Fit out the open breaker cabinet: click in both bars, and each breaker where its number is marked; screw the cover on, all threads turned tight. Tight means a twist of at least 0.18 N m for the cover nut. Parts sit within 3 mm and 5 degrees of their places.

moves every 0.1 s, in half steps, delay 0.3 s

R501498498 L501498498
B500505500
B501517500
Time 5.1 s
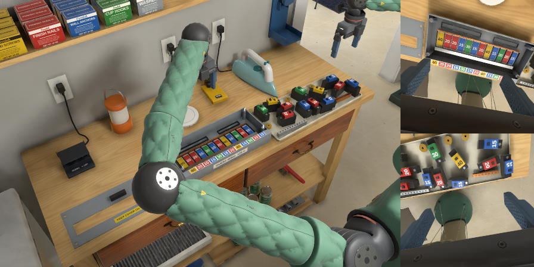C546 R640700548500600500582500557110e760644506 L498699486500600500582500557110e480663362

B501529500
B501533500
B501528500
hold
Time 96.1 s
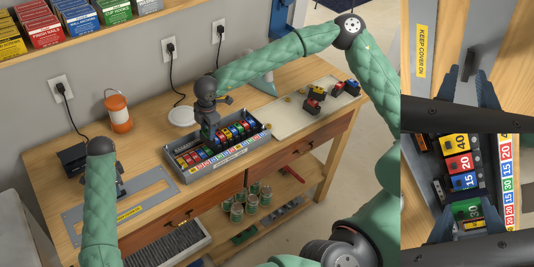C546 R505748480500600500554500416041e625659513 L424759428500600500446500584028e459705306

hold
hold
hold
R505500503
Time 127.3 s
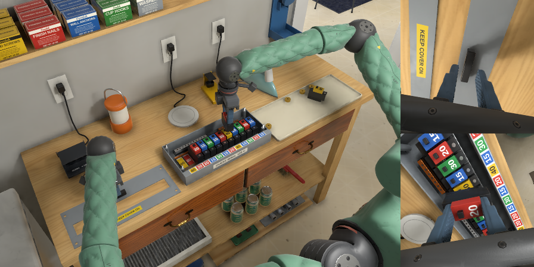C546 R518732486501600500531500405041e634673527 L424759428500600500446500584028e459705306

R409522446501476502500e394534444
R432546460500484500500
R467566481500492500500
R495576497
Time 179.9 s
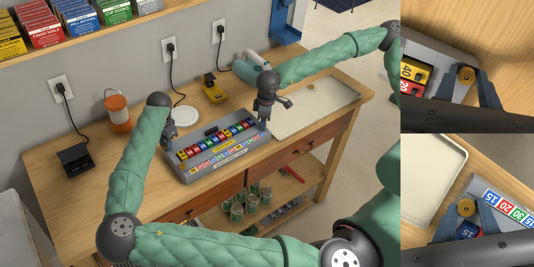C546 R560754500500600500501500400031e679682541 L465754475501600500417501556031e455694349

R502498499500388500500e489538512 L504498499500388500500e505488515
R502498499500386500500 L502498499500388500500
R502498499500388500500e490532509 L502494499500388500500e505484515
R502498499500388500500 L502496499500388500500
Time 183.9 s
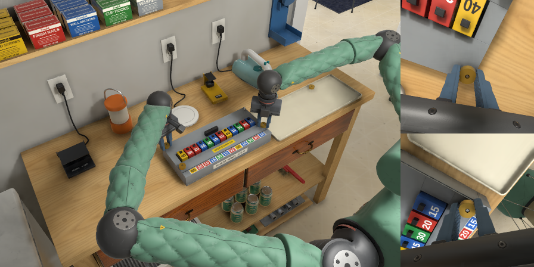C546 R561754501500600500591500458023e679691544 L465754475500600500414500448023e457690349

R501500498500614500500e491476492 L501498498500614500500e496516514
R501500498498612501500 L501498498500612500500
R501500498498612501500e493474490 L501498498500612500500e496516514
R502500499500612500500 L501498498500612500500
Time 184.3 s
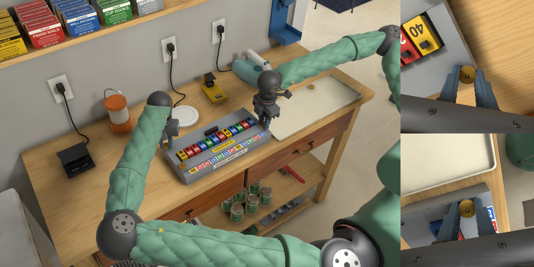C546 R561754501500600500530500405023e679684542 L465754475500600500404500529023e456693349

R502500499500612500500 L501498498500612500500e498512513
R502500499500612500500 L501498498500612500500
R502500499500610500500e490470486 L501498498500610500500
R502500499500612500500 L501498498500612500500
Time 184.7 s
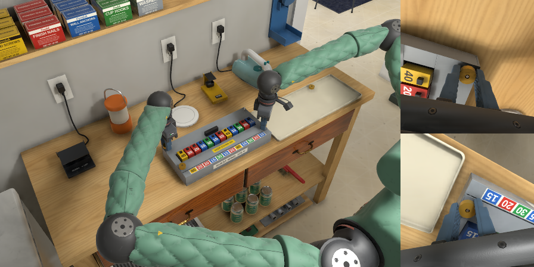C546 R561754500500600500450500414023e679677539 L465754475500600500457500590023e455696349

R502500499500612500500 L499498498500612500500e497512511
R502500501500612500500 L499498498500612500500
R502500501500612500500e488464481 L499498498500612500500
R502500501500610500500 L499498498500610500500
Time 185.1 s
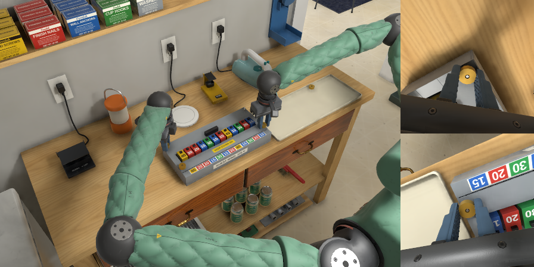C546 R561754500500600500403500477023e679669536 L465754475500600500537500593023e454698348

R502500501500610500510 L499498498501608502510e498512513
R504500501500580500508 L499498498501580502508
R504500501500536500500 L502498499500536500500
hold
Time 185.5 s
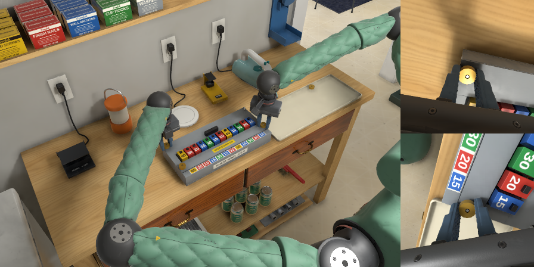C546 R560754500500600500417500556024e677660531 L465754475500600500593500537027e454701349

R504494499501498502500
R504494499501466502500 L504494499501466502500
R504496499500422500500 L504494499500422500500e502494514
R502498499500396500500 L502496499500396500500
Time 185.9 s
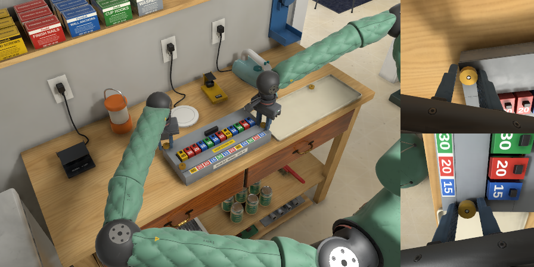C546 R561755500500600500427500568031e678659530 L465755475500600500598500521031e454701349

R502500499500390500500e493548525 L502496499500390500500e502490514
R502500499500388500500 L502498499500388500500
R504498499500388500500 L504496499500388500500e502492514
R502498499501388502500 L504496499500388500500
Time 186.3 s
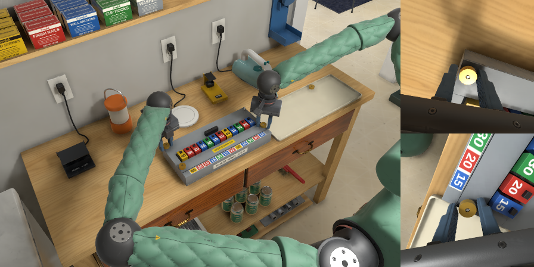C546 R561754501500600500400500508031e679667534 L465755475500600500563500578031e454699348

R502496499501388502500e493544519 L504494499500388500500e504488513
R504498499500390500500 L502498499500390500500
R504498499500390500500e492540517 L502496499500388500500e504488513
R502498499500386500500 L502496499500386500500
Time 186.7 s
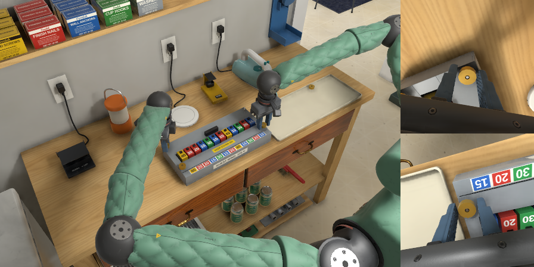C546 R561754501500600500427500431031e679675538 L465754475500600500485500599031e455697348

R502498499500390500500 L504496499500390500500
R504500499500390500500e491540513 L504498499500390500500e504490513
R502498499501388502500 L502496499500388500500
R504496499500388500500e493536511 L502494499501388502500e503486516
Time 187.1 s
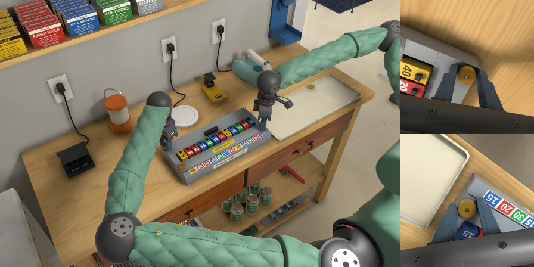C546 R561754500501600500501500400031e679683542 L465754475501600500417500556031e455694348

R504496499500390500500 L504496499498388501500
R502498499500388500500e490534509 L504496499500388500500e503488516
R502500499500386500500 L502498499500386500500
R502498499500388500500e490534509 L502496499500388500500e505484515
